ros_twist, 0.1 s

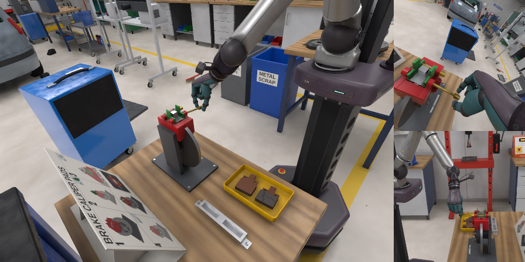R 525 -211 1038, 19 1 -98, 7 -100 0, 11, tips 15 29 125, 15 65 126, 6 44 74, -10 40 66, -21 39 59. Base. Camera 905 360 1450, -42 -68 -61, -81 58 -10

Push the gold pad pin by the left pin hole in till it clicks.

twist: {linear: {x: 0.000, y: 0.000, z: 0.000}, angular: {x: 0.00, y: 0.00, z: 0.00}}
gripper: {position: 0.006}
thumb: {thumb_x: 0.003, thumb_y: 0.052, thumb_z: 0.000}
index: {index_x: 0.002, index_y: -0.052, index_z: 0.000}
middle: {middle_x: 0.000, middle_y: 0.000, middle_z: 0.000}
ring: {ring_x: 0.000, ring_y: 0.000, ring_z: 0.000}
little: {little_x: 0.000, little_y: 0.000, little_z: 0.000}
cmd_vel: {linear: {x: 0.000, y: 0.000}, angular: {z: 0.00}}
